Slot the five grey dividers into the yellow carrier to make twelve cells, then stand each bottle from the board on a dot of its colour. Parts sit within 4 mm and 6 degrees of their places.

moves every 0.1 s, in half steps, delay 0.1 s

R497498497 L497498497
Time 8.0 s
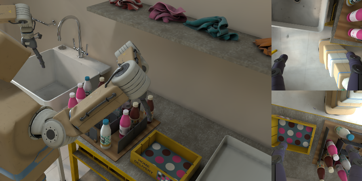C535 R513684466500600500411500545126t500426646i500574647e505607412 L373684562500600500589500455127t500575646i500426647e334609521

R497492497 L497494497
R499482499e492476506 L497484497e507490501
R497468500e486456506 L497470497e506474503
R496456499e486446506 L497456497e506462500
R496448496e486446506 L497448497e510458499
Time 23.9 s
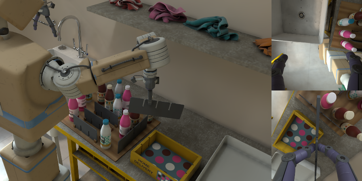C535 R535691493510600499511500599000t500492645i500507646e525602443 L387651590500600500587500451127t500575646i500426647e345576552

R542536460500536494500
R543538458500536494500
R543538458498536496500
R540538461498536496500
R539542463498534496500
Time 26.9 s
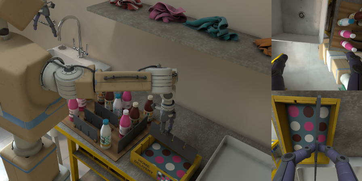C535 R555719474512599495563497578000t500492645i500507646e529621436 L387651590500600500587500451127t500575646i500426647e345576551

R497514497
R500516494
R504516493
R503514494
R497514497
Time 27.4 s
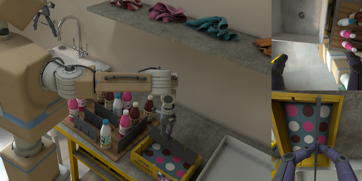C535 R556725474512599495563497578000t500492645i500507646e529624437 L387651590500600500587500451127t500575646i500426647e345576551

R492518503497500494500
R485526508491500489500e492528533
R488538508
R493548502498500496500
R496548499
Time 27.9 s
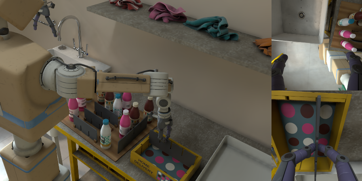C535 R555733475516598490563497578000t500492645i500507646e527629442 L386651590500600500587500451127t500575646i500426647e345576552

R497540497
R496522499
R496504499
hold
hold
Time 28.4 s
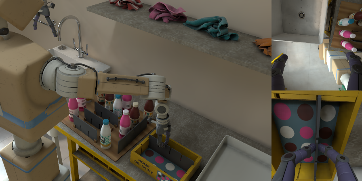C535 R555741475517598491563496578000t500492645i500507646e526635444 L386651590500600500587500451127t500575646i500426647e345576552

R497498500t500511495i500483492
Rt500504499i500494498
Rt500499500i500501500
R496490499t500497500i500503500
R496468499500496503500t500495500i500505500
R493446502500492503500t500491500i500509500
R483450509502482504500t500493500
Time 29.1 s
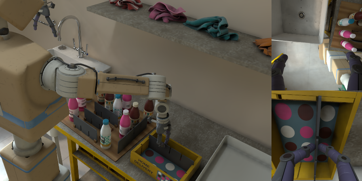C535 R555738475517598491562497579004t500489645i500510646e527633443 L387651590500600500587500451127t500575646i500426647e345576552

R477464517503470506500t500499500i500502500
R471478520502464507500
R470488521503464508500i500498500
R470492524503464508500e499490516
R471494523502464507500
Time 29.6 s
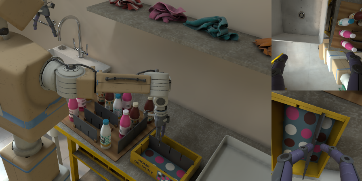C535 R549731480513599497539497592013t500485646i500515647e528628440 L386651590500600500587500451127t500575646i500426647e345576552

R470494524500462508500
R471494523500464508500
R471494523500464508500
R471496523500464508500
R471496523500464508500
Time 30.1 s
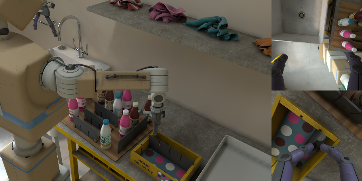C535 R542730487505600501505499600013t500485646i500514647e527626444 L387651590500600500587500451127t500575646i500426647e345576552

R471494523498464509500
R471494523498466509500
R470494524498464509500
R470494524496464507500
R470494524497464506500
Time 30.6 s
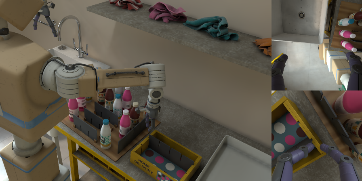C535 R534730494496600500471499596013t500485646i500514647e525626451 L387651590500600500587500451127t500575646i500426647e345576552

R470496524496464507500
R471496523496464507500
R470494524495464506500
R470494524495464506500e471516547
R469496523495464506500
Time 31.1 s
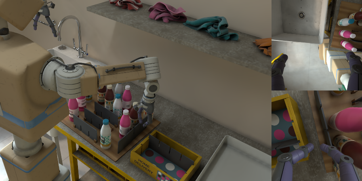C535 R527729501491599493440500580013t500485646i500514647e520626462 L387651590500600500587500451127t500575646i500426647e345576552

R471500520493466505500
R477506517494472503500
R482510511497482503500
R490506505500490500500
hold
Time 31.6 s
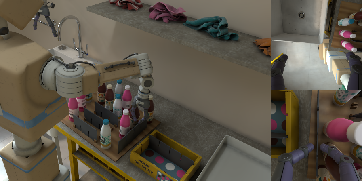C535 R521731506489598486420500560013t500485646i500514647e513629473 L386651590500600500587500451127t500575646i500426647e345576552

R498498496500500500500
hold
hold
hold
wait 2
R497496494
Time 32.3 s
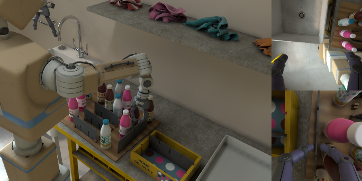C535 R520731506489598486419500559013t500485646i500514647e512630473 L386651590500600500587500451127t500575646i500426647e345576552

hold
hold
hold
R497510497
R497522497
R497526497
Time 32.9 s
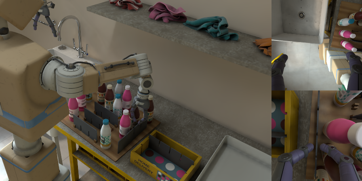C535 R520733506489598486419500559013t500485646i500514647e512631473 L386651590500600500587500451127t500575646i500426647e345576552

R498526496t500504501i500495500
R498522496
R497518497501500499500t500504500i500495500
R497508497t500506500i500495500
Rt500506500i500495500
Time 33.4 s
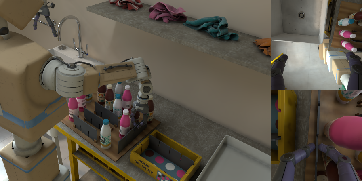C535 R520740506490598486419500559004t500489646i500510647e509637475 L386651590500600500587500451127t500575646i500426647e345576552

R497498497t500503500i500497500
Rt500505497i500490495
Rt500510494i500481490
R498494496t500515491i500475486
R498476496i500477487
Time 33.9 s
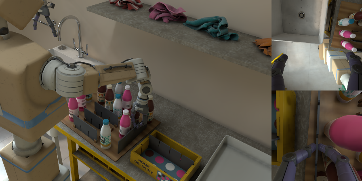C535 R520740506490598486419500559000t500492646i500508646e509637475 L386651590500600500587500451127t500575646i500426647e345576552

R497456497t500515492i500477487
R497430494
R498408493500498500500
R504402487499490501500
R506412478499482501500
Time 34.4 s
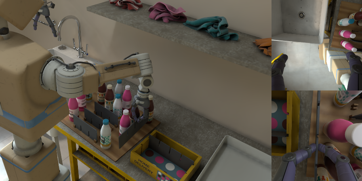C535 R521727506490599487419500559000t500493645i500507646e515627471 L386651590500600500587500451127t500575646i500426647e345576552

R513434468496474502500
R518452462496466502500
R519466461497464503500
R519478461497464503500
R519488461497464500500
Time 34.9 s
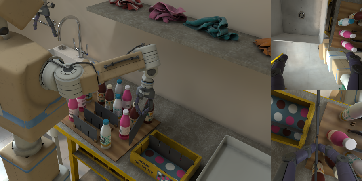C535 R525711498493598483407499536000t500493645i500507646e519614464 L386651590500600500587500451127t500575646i500426647e345576552

R518494459497462500500
R521496459497462500500
R519498461497464500500
R519498461497464500500
R518498459497464500500
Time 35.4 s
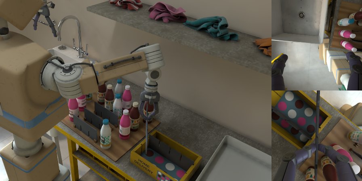C535 R531710488499598479400499501000t500493645i500507646e522611457 L386651590500600500587500451127t500575646i500426647e345576552

R518498459497464500500e510504477
R519498461497464500500
R519498461497464500500
R518498459497464500500
R518498459497464500500e510508468
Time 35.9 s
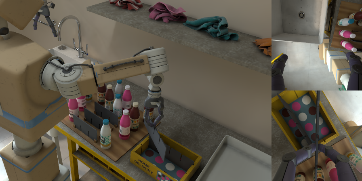C535 R538710476506597478407498463000t500493645i500507646e526610447 L387651590500600500587500451127t500575646i500426647e345576552

R518498462497464497500
R521500459497462497500
R519500461499464499500
R515504462499466499500e508516461
R515508465497468500500e507524466
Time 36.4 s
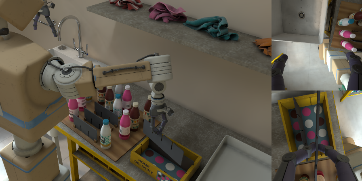C535 R545711465515597480425497434000t500493645i500507646e528613435 L387651590500600500587500451127t500575646i500426647e345576552

R511510475499476499500e504520474
R506508481499484499500
R501502490
hold
hold
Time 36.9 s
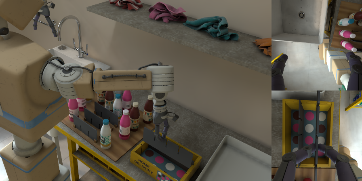C535 R547714460518597481437496422000t500493645i500507646e529616430 L387651590500600500587500451127t500575646i500426647e345576552

hold
hold
hold
R497496500
R496496502
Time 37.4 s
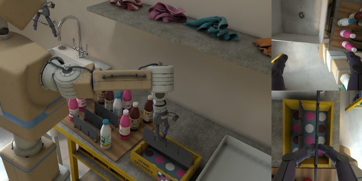C535 R547714460518597481437496423000t500493645i500507646e529616430 L387651590500600500587500451127t500575646i500426647e345576552

hold
hold
hold
R497506497504500504500
R497514497508500510500
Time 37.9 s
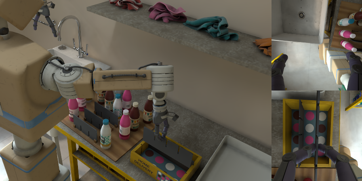C535 R547714461518597481437496422000t500493645i500507646e529616431 L387651590500600500587500451127t500575646i500426647e345576552

R497516497509500511500e502520483
R499512499509500508500e501520484
R499506499
hold
hold
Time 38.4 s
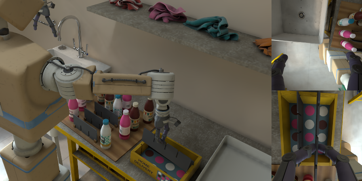C535 R547718460511599487437497422000t500493645i500507646e529619426 L387651590500600500587500451127t500575646i500426647e345576552

hold
R497498497500500503500
R496502496
R497510497
R497514497500500500500
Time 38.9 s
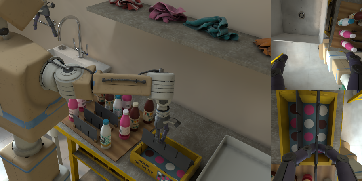C535 R547719460509599487437496422000t500493645i500507646e529619426 L387651590500600500587500451127t500575646i500426647e345576552

R501516496e500518506 Le509504502
R504516493
R503514494
R497514497
R490518505495500493500
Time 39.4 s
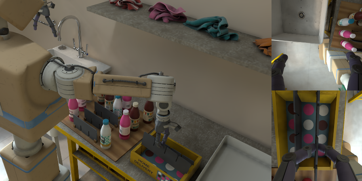C535 R548725459509599487437496422000t500493645i500507646e529623427 L387651590500600500587500451127t500575646i500426647e345576552

R485524508492500488500
R488536508494500492500e496532531
R494548503
R497550497
R497540497
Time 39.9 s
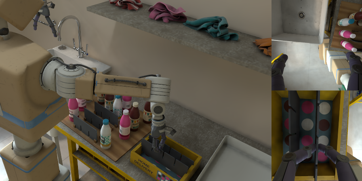C535 R547736461514598483437495423000t500493645i500507646e529629434 L387651590500600500587500451127t500575646i500426647e345576552

R496522499
hold
hold
hold
R499498499t500511495i500482491
R499500499t500504498i500493497
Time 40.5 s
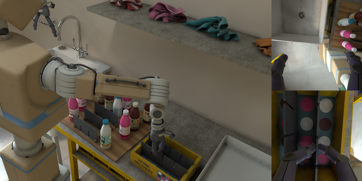C535 R547740461514598483437496423000t500493645i500507646e528633436 L387651590500600500587500451127t500575646i500426647e345576552

R497498497t500499500i500501500
R497490497t500497500i500503500
R497468500t500495500i500505500
R490446508t500491500i500509500
R469438531501500501500t500493500i500507500
R449440556503500503500
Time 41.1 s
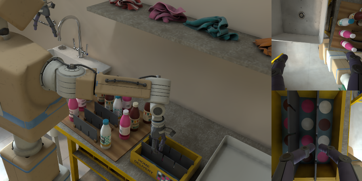C535 R546734462514598484437496423009t500487646i500513646e529630434 L387651590499600500587501451127t500575646i500426647e346576552

R437446570504500504500
R433452571
R430454566503500506500e490478559
R424452563503500506500e486464563
R420452559504500504500e481458563
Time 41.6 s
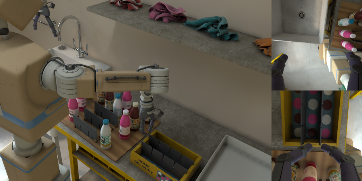C535 R530721479511599487437497422018t500482645i500517646e527624443 L387651590500600500587500451127t500575646i500426647e346576552

R421454552504502504500e478460561
R416452551504502504500e476460556
R415456547504500504500e470462557
R409470542503500506500
R406486539503500506500
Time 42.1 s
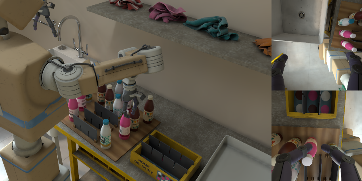C535 R508709495508599492437499423018t500482645i500517646e521612459 L386651590500600500587500451127t500575646i500426647e345576552

R405512530504500504500
R404534526504500504500
R406544520506500505500
R406546518506500505500
R406544512504500504500
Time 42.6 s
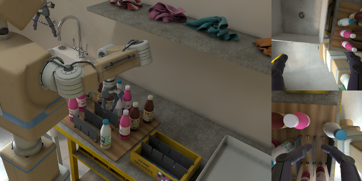C535 R482714504504600495437499423018t500482645i500517646e512617475 L386651590500600500587500451127t500575646i500426647e345576552

R403546509504500504500e443542551
R407546505504502504500e446542542
R409546502504500504500e445544537
R431544499504500504500e456542525
R457536499
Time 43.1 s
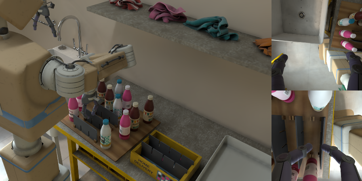C535 R456727507501600498436499423018t500482645i500517646e496629488 L386651590500600500587500451127t500575646i500426647e345576552

R480520498
hold
R501498496
hold
hold
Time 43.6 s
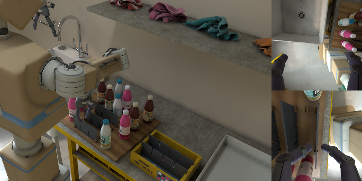C535 R450732507500600500436500423018t500482645i500517646e492634490 L386651590500600500587500451127t500575646i500426647e345576552

hold
R501498496
hold
R503498497
hold
hold
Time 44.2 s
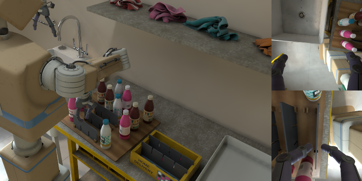C535 R451732507500600500436500423018t500482645i500517646e492634490 L386651590500600500587500451127t500575646i500426647e345576552

hold
R500510497
R498522496
R497526497503500500500
R499526499t500504500i500496500
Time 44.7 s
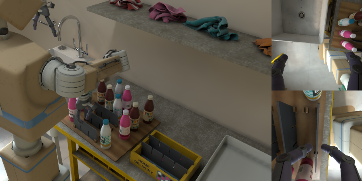C535 R451736507500600500436500423018t500482645i500517646e492636490 L386651590500600500587500451127t500575646i500426647e345576552

R500522497
R500518497i500495500
R500510497t500504500i500495500
Ri500495500
Rt500504500i500495500
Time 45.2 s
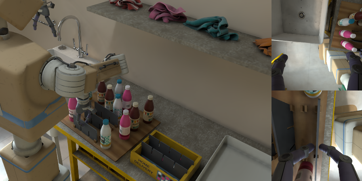C535 R451741507500600501436501423007t500488645i500512647e491640489 L386651590500600500587500451127t500575646i500426647e345576552

Rt500504500i500495500
Rt500504501i500495500
R500494497t500501499i500496498
R500478497t500507496i500488493
R500458497t500513492i500479488
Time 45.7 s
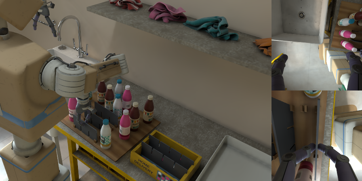C535 R450740507500600501436501423001t500490646i500508647e491640489 L386651590500600500587500451127t500575646i500426647e345576552

R501430499t500515492i500478488
R500406497
R500394497
R501388499e507404501 Le509504502
R506388497497502500500e505390494
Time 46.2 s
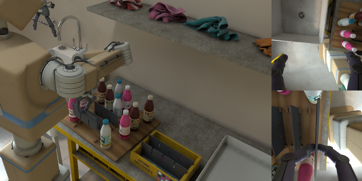C535 R451715507500600501436501423000t500492645i500506646e494621490 L386651590500600500587500451127t500575646i500426647e345576552

R512388492497506500500e506384481
R528400490499512499500e522404466
R547408486499520499500e534426453
R570430482497526500500
R588452480497530500500e556462432
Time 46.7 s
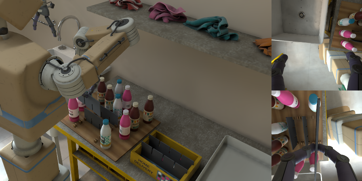C535 R461690505501600500426501433000t500492645i500506646e502598479 L386651590500600500587500451127t500575646i500426647e345576552

R601474478497532500500e550470429
R605486476496532499500
R606490478496532499500
R608490479499534499500
R606492478499534499500
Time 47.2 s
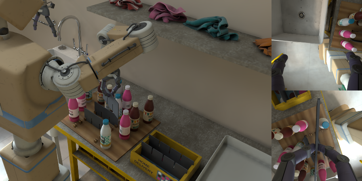C535 R487686500500600498410499456000t500492645i500506646e514594463 L386651590500600500587500451127t500575646i500426647e345576552

R605494476497532497500
R604500475497534497500e520508456
R603506472499534499500e516512461
R602516471499534499500e515518468
R600526469497534497500
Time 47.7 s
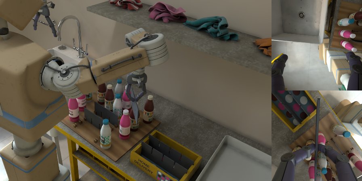C535 R517687493498600496401498487000t500492645i500506646e523598446 L386651590500600500587500451127t500575646i500426647e345576552

R596530465497534497500
R596532460499534499500
R593530454499534499500
R588530450499536499500
R582530445499536499500
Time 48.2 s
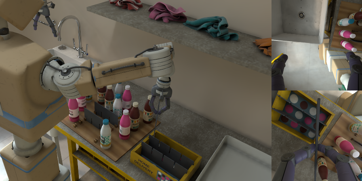C535 R546697480495600495403496524000t500492645i500506646e527607439 L387651590500600500587500451127t500575646i500426647e345576552

R579532436497536497500
R573532431497534497500
R564534426497534500500
R552538428500532500500
R541542434499528499500e502548507
